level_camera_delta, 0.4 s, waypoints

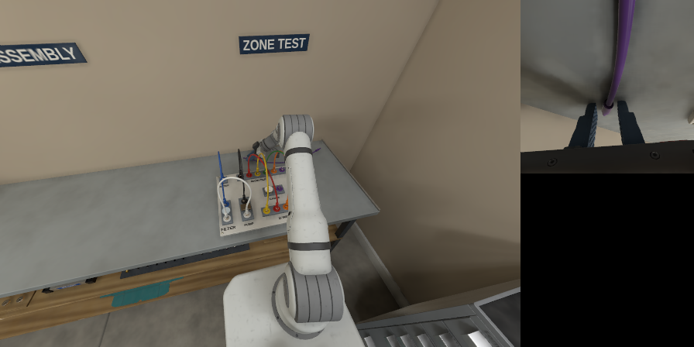R -66 659 766, -71 70 9, -11 1 -99, 24. Base. Head -13 46. Camera 675, 0 72 70, 100 0 0

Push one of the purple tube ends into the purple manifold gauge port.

R499502500500500500476 B500500500
